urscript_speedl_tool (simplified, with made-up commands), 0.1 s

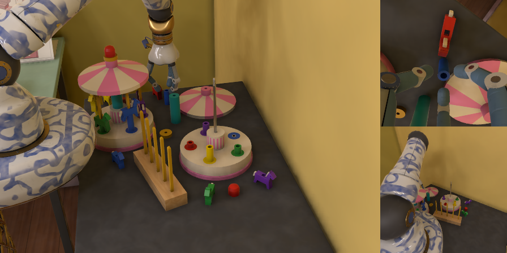R -105 696 1298, -1 100 1, 98 0 18, 33, tips 0 -25 147, 22 12 147, -21 12 147. Base. Camera 759, -2 55 84, 100 4 0

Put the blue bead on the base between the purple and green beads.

speedl(in_tool([0.000, 0.002, 0.039, 0.00, 0.00, 0.00]), a=5)
rq_move(206)
set_thumb([0.000, 0.025, 0.000])
set_index([-0.026, -0.015, 0.000])
set_middle([0.027, -0.011, 0.001])
set_base([0.000, 0.000, 0.00])
